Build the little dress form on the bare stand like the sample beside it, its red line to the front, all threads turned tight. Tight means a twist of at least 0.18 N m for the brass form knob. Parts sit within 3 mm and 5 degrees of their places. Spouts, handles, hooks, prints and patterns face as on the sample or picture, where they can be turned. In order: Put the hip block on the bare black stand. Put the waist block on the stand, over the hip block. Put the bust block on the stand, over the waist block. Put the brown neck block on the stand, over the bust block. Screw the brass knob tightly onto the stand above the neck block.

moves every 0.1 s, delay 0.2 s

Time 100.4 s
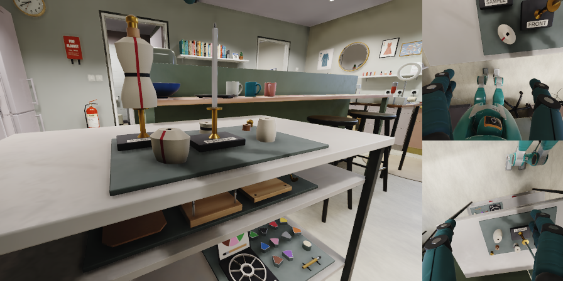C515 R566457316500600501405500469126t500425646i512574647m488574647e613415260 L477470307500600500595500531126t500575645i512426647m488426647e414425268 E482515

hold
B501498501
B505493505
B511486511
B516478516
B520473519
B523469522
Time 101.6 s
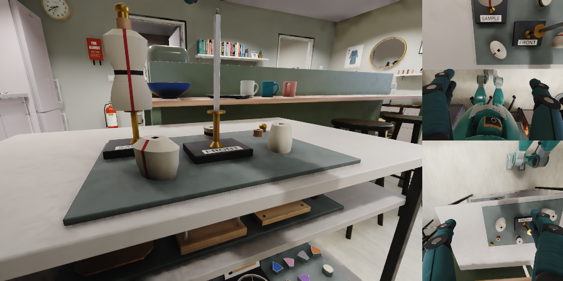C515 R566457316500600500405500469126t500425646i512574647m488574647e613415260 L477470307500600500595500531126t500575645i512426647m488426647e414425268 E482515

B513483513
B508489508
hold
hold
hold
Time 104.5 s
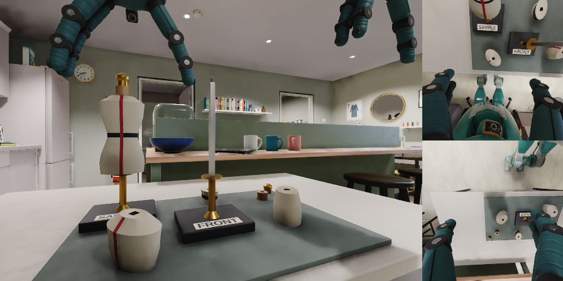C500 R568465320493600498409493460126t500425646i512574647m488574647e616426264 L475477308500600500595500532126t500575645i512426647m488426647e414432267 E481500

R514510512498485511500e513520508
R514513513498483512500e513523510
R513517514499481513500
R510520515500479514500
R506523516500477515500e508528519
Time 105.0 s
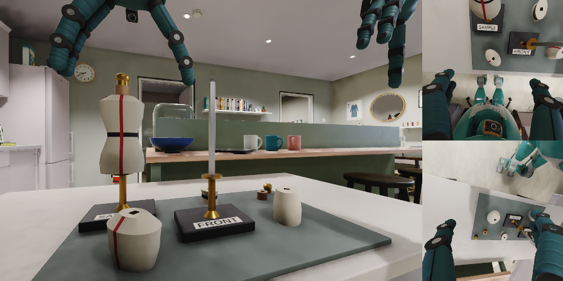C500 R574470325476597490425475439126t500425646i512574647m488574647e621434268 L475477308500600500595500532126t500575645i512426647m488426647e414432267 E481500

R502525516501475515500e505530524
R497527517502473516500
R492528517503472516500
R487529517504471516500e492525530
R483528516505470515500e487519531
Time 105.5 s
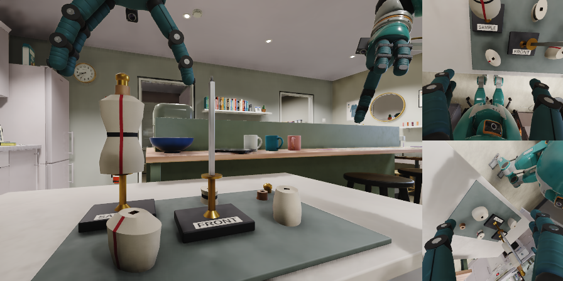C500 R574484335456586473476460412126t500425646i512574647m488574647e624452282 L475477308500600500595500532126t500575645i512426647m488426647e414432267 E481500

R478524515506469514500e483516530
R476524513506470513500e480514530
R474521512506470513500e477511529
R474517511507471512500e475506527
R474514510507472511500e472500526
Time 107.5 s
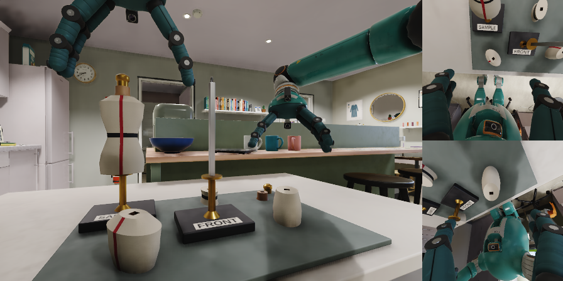C500 R542502348480579442594500467126t500425646i512574647m488574647e589455315 L475477308500600500595500532126t500575645i512426647m488426647e414432267 E481500

R500516500500501500500t500512500i500488500m500488500 L496512496504500498500t500488500i500512500m500512500
R500528500t500511500i500489500m500489500 L493523491507500497500t500489500i500511500m500511500
R500534501t500509499i500490499m500490499 L490533487510500495500t500491500i500511500m500511500
R500531500t500507500i500489500m500489500 L488540483514500493500t500493500i500511500m500511500
R499520500t500506500i500489500m500489500 L486542480516500492500t500494500i500511500m500511500
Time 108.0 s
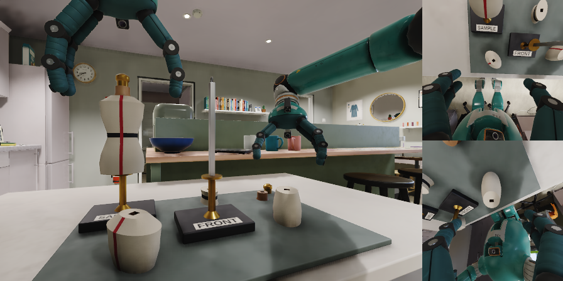C500 R542513348479579442594500466105t500438646i512560647m488560647e589460316 L472487305505599511594492532105t500562646i512440647m488440647e404436264 E481500

R499510500t500506500i500488500m500488500 L486540478515500492500t500494500i500511500m500511500
R500503500t500507500i500490500m500490500 L488536478513500493500t500494500i500509500m500509500e467516474
Rt500507500i500496500m500496500 L492525483510501495500t500493500i500504500m500504500
Rt500508500i500497500m500497500 L495515488506501497500t500492500i500503500m500503500
Rt500499500i500497500m500497500 L497507494503500498500t500501500i500502500m500502500
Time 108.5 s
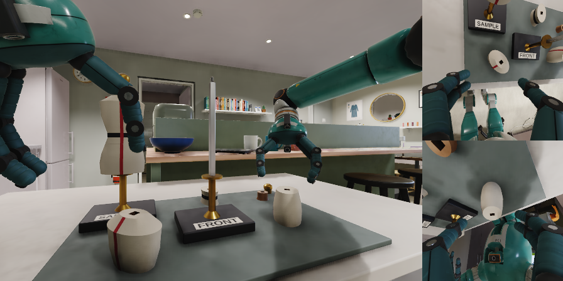C500 R542519348479579442594500466080t500448646i512545647m488545647e589462317 L466506295517592536592472527081t500552646i512454647m488454647e386445251 E481500

Rt500510500i500487499m500487499 L499502498t500490500i500512499m500512499
Rt500504500i500499500m500499500 Lt500497500i500501500m500501500
Ri500499500m500499500 Lt500496499
Ri500506500m500506500
hold
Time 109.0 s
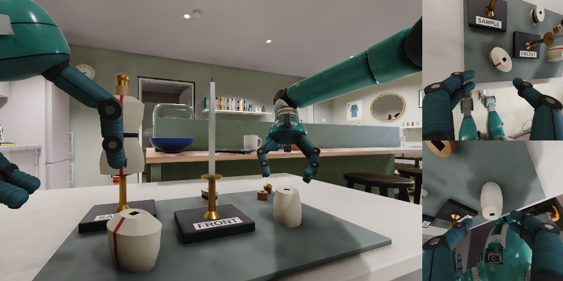C500 R542519348479579442594500466066t500456646i512539647m488539647e589462316 L466507294519590538592470526068t500545646i512460647m488460647e384446249 E481500

R500501500t500501500i500502500m500502500
R499504499
R499509497
R498516495e501503501
R497521494e501503500
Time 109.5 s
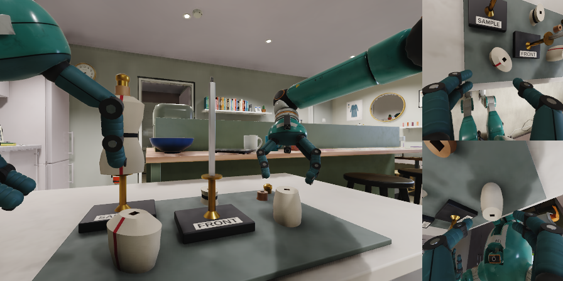C500 R542521348479579442594500466070t500456646i512543647m488543647e590463316 L466507294519590538592470526071t500545645i512457647m488457647e384446249 E481500

R496523493
R497523493
R498519495
R498512497
hold
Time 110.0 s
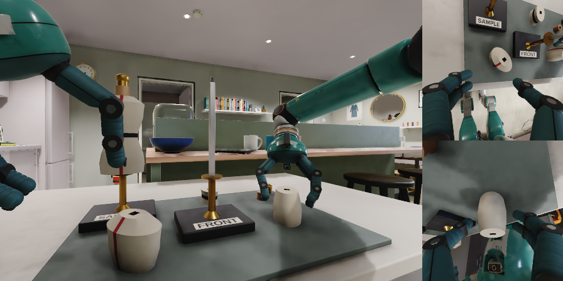C500 R540532344479579442594500466070t500456646i512543647m488543647e590466317 L466507294519590538592470526071t500545645i512457647m488457647e384446249 E481500

hold
R500500500
hold
Rt500504499i500496500m500496500
Ri500495500m500495500
Rt500505500i500495500m500495500
Rt500505500i500495500m500495500
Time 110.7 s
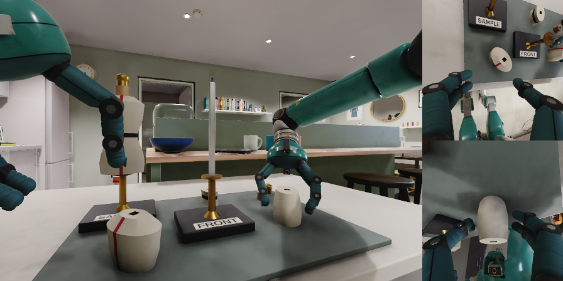C500 R540533344479579442594500466064t500459645i512540647m488540647e591466317 L466507294519590538592470526071t500545645i512457647m488457647e384446249 E481500

Rt500505500i500495500m500495500
Rt500505500i500495500m500495500
Rt500505500i500495500m500495500
Rt500505500i500495500m500495500
Rt500500501i500499500m500495500
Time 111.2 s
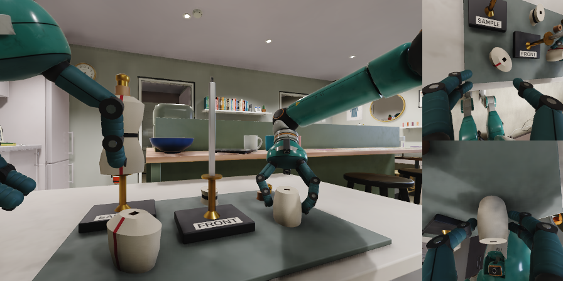C500 R540533344479579442594500466052t500465645i512534647m488534647e591466317 L466507294519590538592470526071t500545645i512457647m488457647e384446249 E481500

Rt500502500i500498500m500499500
Rt500507498i500496499m500497499
Rt500511497i500493498m500494498
Ri500492498m500493498
R500497500t500510498m500492499
R500491500500499500500i500492499
R500481499503495501500
R499473498506490502500
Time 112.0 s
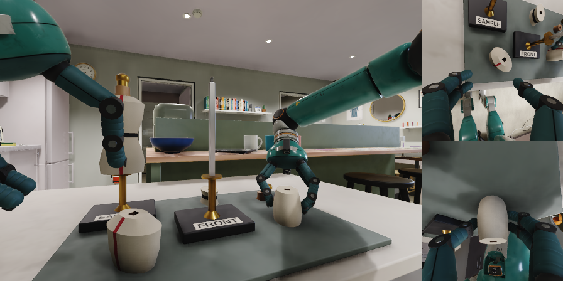C500 R540533344479579442594500466047t500468645i512532646m488531646e591466316 L466507294519590538592470526071t500545645i512457647m488457647e384446249 E481500

R497463497509482503500
R496456497512474503500
R493450499513469503500e493475497
R491447500513467503500e489474498
R488446501511466502500e482474500
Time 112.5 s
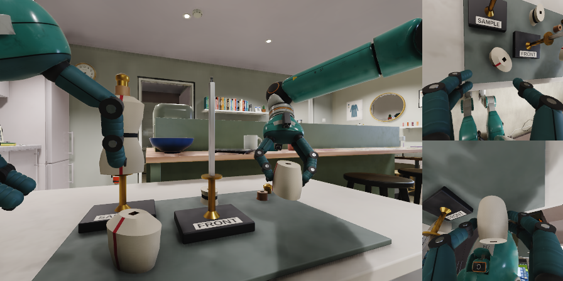C500 R539514343493587451600507498047t500468645i512532647m488531647e591455314 L466507294519590538592470526071t500545645i512457647m488457647e384446249 E481500

R485445501510466500500e475469500
R480445501508465499500e469462496
R478446499507465498500e464456492
R476449497506464496500e461457489
R474452495504464495500e458457484
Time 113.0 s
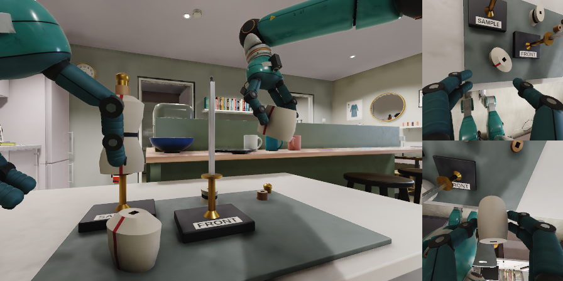C500 R533488344515594469584504554047t500468645i512532647m488531647e581441314 L466507294519590538592470526071t500545645i512457647m488457647e384446249 E481500

R471458494502465493500e455459479
R469463492501465492500e454463476
R468470489500465490500e455470476
R468479488499466489500e458478477
R468489488498467488500e461487482
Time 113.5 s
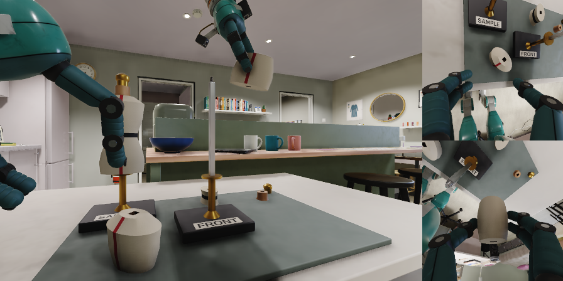C500 R517461342541591495527493596047t500468645i512532647m488531647e553416302 L466507294519591538592470526071t500545645i512457647m488457647e384446249 E481500

R469498488497469487500e466495487
R475505490497476488500e474500492
R482509492497483491500e482502496
R491509496498490495500
R497506499
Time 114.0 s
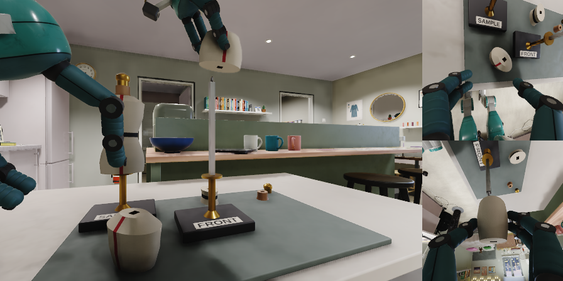C500 R502458336557580518473498596047t500468645i512532647m488531647e537413295 L466507294519590538592470526071t500545645i512457647m488457647e384446249 E481500

hold
R500501500
hold
hold
hold
hold
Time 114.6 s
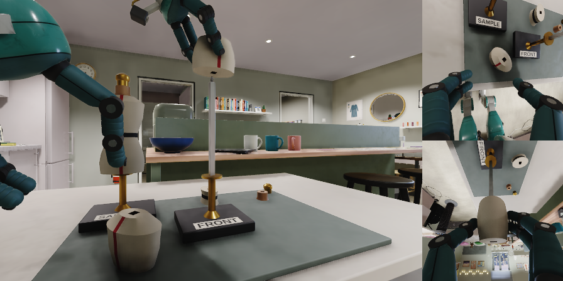C500 R500461336558579520467500595047t500468645i512532647m488531647e536414296 L466507294519590538592470526071t500545645i512457647m488457647e384446249 E481500

hold
R499500499
R498501498501500499500
R497503498501500498500
R497505498501501497500
R498508498
R499512499
R500517500
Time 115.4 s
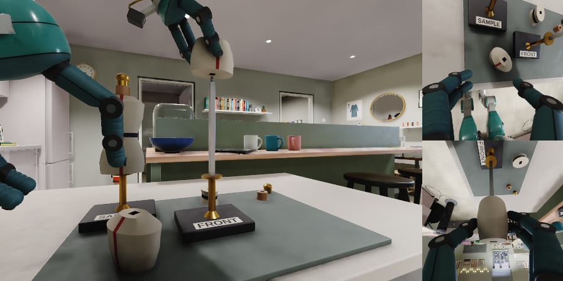C500 R499462335561577520468500595047t500468645i512532647m488531647e534415296 L466507294519590538592470526071t500545645i512457647m488457647e384446249 E481500

R500523500
R500534499e499507507
R499543499e497510508
R500548499e496514511
R500550500500500500500e495517513
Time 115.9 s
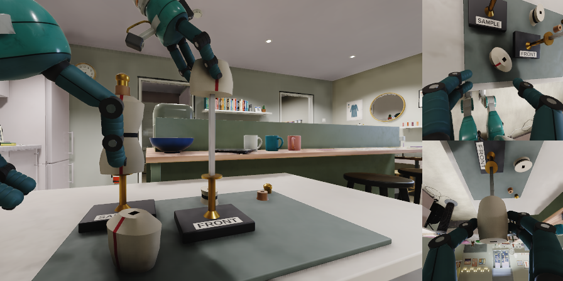C500 R499474335561577521468500595047t500468645i512532647m488531647e534417298 L466507294519590538592470526071t500545645i512457647m488457647e384446249 E481500

R500548500e494518512
R500548499e493518511
R500540499
R500531499
R500519499
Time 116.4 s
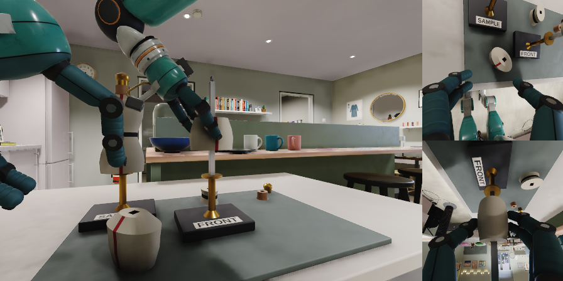C500 R499500335561577521468500595047t500468645i512532647m488532647e531426304 L466507294519591538592470526071t500545645i512457647m488457647e384446249 E481500

R500508500
R500501500
hold
hold
R500500500t500507499i500493499m500493499
